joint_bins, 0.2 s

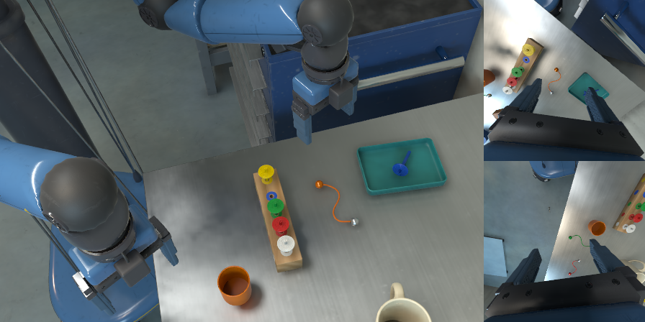R joints -18 29 85 0 -114 18, 569 -58 1070, 0 0 -100, 0 100 0, 94. L joints 15 19 93 -2 -111 -20, 526 344 1024, 1 3 -100, 6 100 3, 84. Torso joints 831. Base. Camera 914 -74 1728, -49 30 -82, 64 76 -10

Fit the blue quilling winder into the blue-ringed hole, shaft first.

128 128 128 128 128 128 255 124 132 112 113 151 93 139 128 128 128 128
